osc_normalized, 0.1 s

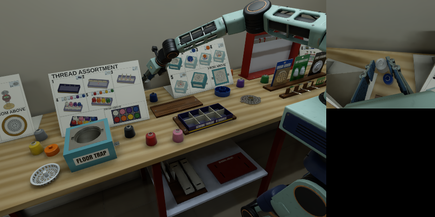R 757 395 936, 67 29 -68, 39 -92 0, 40. Base. Camera -217 626 1339, 81 -26 -52, -35 -93 -8

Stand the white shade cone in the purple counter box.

[-0.143, -0.043, -0.005, 0.005, -0.009, -0.017, 0.57, 0.000, 0.000, 0.000]
